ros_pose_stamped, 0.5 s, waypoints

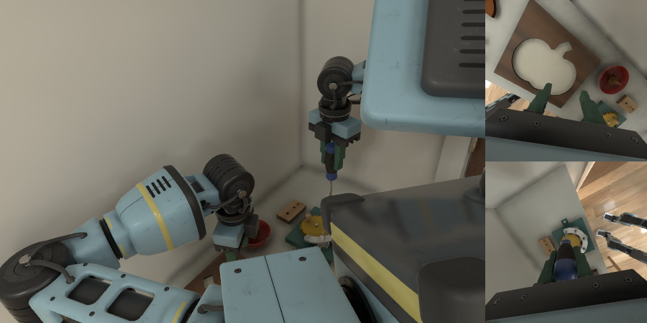R 559 15 199, 1 0 -100, -89 -46 -1, 29. L 403 268 118, 9 0 -100, 90 -42 9, 54. Base. Camera -118 282 695, 83 -7 -56, -15 -98 -9
right_pose: {position: {x: 0.5593, y: 0.0150, z: 0.1988}, orientation: {x: -0.855, y: 0.518, z: -0.003, w: 0.002}}
right_gripper: {position: 0.0291}
left_pose: {position: {x: 0.4032, y: 0.2683, z: 0.1176}, orientation: {x: 0.842, y: 0.538, z: 0.039, w: 0.026}}
left_gripper: {position: 0.0544}
base: {forward: 0.0000, left: 0.0000, turn_left: 0.000}

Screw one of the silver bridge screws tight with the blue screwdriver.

right_pose: {position: {x: 0.5574, y: 0.0132, z: 0.1988}, orientation: {x: -0.999, y: -0.039, z: -0.006, w: -0.001}}
right_gripper: {position: 0.0004}
left_pose: {position: {x: 0.4030, y: 0.2683, z: 0.1176}, orientation: {x: 0.842, y: 0.538, z: 0.039, w: 0.026}}
base: {forward: 0.0001, left: 0.0000, turn_left: 0.000}
